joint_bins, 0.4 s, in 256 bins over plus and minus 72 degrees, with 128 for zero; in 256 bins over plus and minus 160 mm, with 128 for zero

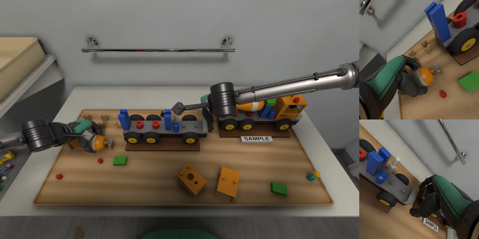R joints 110 36 -123 116 46 -65 90, 497 -99 858, 2 -14 -99, 100 7 1, 45, tips 15 6 124, 15 88 125, 6 43 73, -10 41 62, -22 40 56. L joints 84 81 -110 118 33 -40 66, 452 317 782, 0 0 -100, -100 1 0, 50, tips 15 -13 124, 24 -78 125, 6 -78 125, -10 -41 64, -21 -39 58. Torso joints 244. Base. Head 0 43. Camera 137 1 1291, 64 0 -77, 0 -100 0

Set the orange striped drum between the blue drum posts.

138 156 123 142 131 150 92 124 128 127 128 128 129 128 128 128 129 128 128 130 128 128 130 128 128 128 128 128 128 128 91 129 122 125 128 133 127 128 133 127 128 128 125 128 127 126 128 128 128 128 128 128
